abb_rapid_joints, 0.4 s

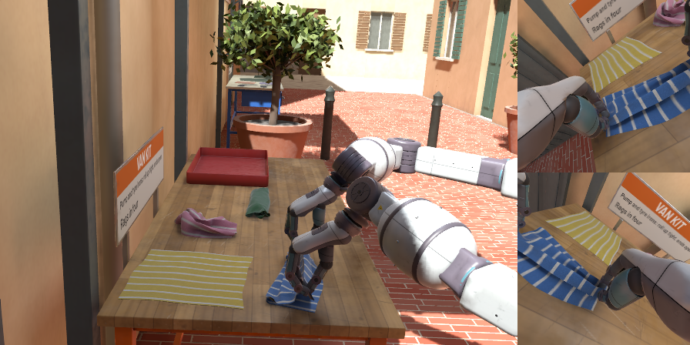R joints 127 45 -84 107 58 -78 64, 820 -130 904, 1 0 -100, 100 1 1, 0, tips 24 52 151, 30 71 155, 6 66 153. L joints 119 43 -74 105 55 -82 58, 830 124 905, 1 1 -100, -100 4 -1, 0, tips 23 -54 150, 30 -71 154, 6 -66 152. Torso joints 270. Base. Camera 964 1219 1459, -1 -97 -26, -100 -1 4
T_ROB_R: MoveAbsJ [126.5,44.7,-84.1,106.8,58.5,-78.2,63.6], vmax, fine, tool0;
T_ROB_R: g_MoveTo 0.0;
T_ROB_R: Set_thumb [23.5,52.3,151.3];
T_ROB_R: Set_index [30.5,71.3,154.6];
T_ROB_R: Set_middle [6.1,66.1,152.5];
T_ROB_L: MoveAbsJ [118.8,42.5,-73.9,105.1,55.0,-82.4,57.8], vmax, fine, tool0;
T_ROB_L: g_MoveTo 0.0;
T_ROB_L: Set_thumb [22.6,-53.6,150.5];
T_ROB_L: Set_index [29.7,-70.8,154.0];
T_ROB_L: Set_middle [5.6,-66.2,152.2];
Set_torso [270.4];
Set_base [0.0,0.0,0.0];

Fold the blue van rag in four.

T_ROB_R: MoveAbsJ [127.5,43.7,-83.2,104.8,59.3,-79.9,63.7], vmax, fine, tool0;
T_ROB_R: Set_thumb [24.1,71.9,143.1];
T_ROB_R: Set_index [29.3,53.2,147.4];
T_ROB_R: Set_middle [6.7,62.0,150.4];
T_ROB_L: MoveAbsJ [120.0,40.6,-72.9,100.6,56.7,-81.5,53.4], vmax, fine, tool0;
T_ROB_L: g_MoveTo 0.5;
T_ROB_L: Set_thumb [24.2,-71.1,143.2];
T_ROB_L: Set_index [29.1,-54.2,147.2];
T_ROB_L: Set_middle [6.0,-62.4,150.5];
Set_base [0.0,-0.2,0.0];
